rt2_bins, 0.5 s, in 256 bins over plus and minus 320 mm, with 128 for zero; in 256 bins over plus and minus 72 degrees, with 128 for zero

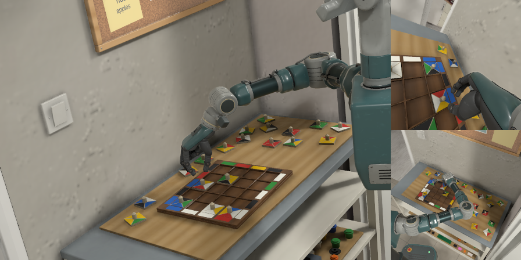R 589 -257 899, 0 1 -100, 93 37 1, 23, tips 15 28 124, 24 66 126, 6 65 125, -10 41 59, -22 40 54. Base. Camera 43 1323 1691, 30 -88 -37, -95 -26 -16

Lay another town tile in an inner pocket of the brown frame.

0 151 96 128 127 128 125 180 128 128 128 128 128 128 128 128 128 128 127 130 128 128 129 128 128 128
